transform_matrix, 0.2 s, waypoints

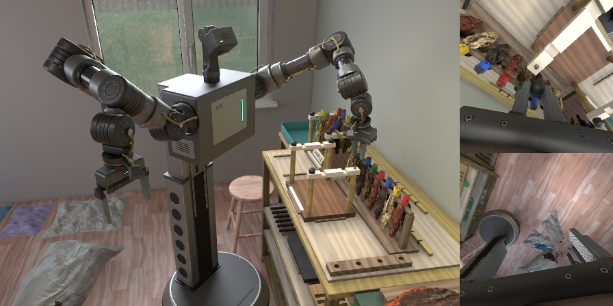R 270 -600 403, 0 0 -100, 0 -100 0, 110. L 564 225 279, 3 14 -99, -97 25 1, 22. Camera 940 -1033 931, -55 70 -46, 79 61 -3
right matrix: 1.000 -0.001 0.000 0.270 -0.001 -1.000 0.000 -0.600 0.000 0.000 -1.000 0.403; gripper: 0.110
left matrix: -0.245 -0.969 0.030 0.564 -0.959 0.247 0.138 0.225 -0.141 0.005 -0.990 0.279; gripper: 0.022

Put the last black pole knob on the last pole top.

right matrix: 1.000 -0.001 0.000 0.270 -0.001 -1.000 0.000 -0.600 0.000 0.000 -1.000 0.404
left matrix: -0.262 -0.964 0.030 0.564 -0.956 0.264 0.126 0.206 -0.129 0.004 -0.992 0.276; gripper: 0.000
